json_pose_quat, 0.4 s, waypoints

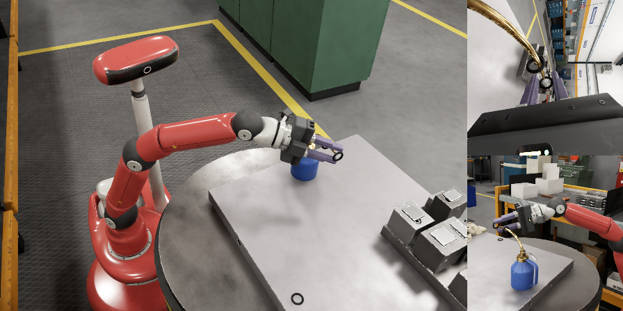R 478 530 1083, 53 81 -26, 2 29 96, 27. Camera 1022 37 1706, -68 28 -67, 39 92 0
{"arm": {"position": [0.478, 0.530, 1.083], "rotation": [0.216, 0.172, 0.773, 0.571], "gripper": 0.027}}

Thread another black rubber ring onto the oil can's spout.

{"arm": {"position": [0.476, 0.529, 1.083], "gripper": 0.021}}
